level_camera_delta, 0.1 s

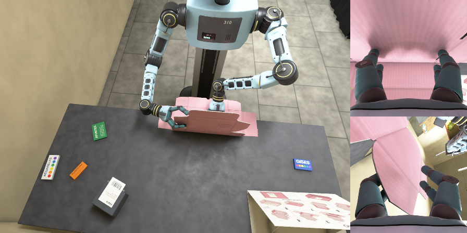R 26 893 461, 93 -6 -37, 27 -58 77, 49, tips 18 -32 131, 19 33 131, -19 33 131, -19 -33 131. L 201 1032 513, -6 81 -58, 99 0 -10, 112, tips 18 66 131, 19 -66 131, -19 -66 131, -19 66 131. Base. Camera 1807, -2 88 47, 100 3 0

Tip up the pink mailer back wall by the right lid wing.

R505502542481494510498t500502500i500501500m500501500r500500500 L500509500500500498500t503496501i500499500m500500500r500500500
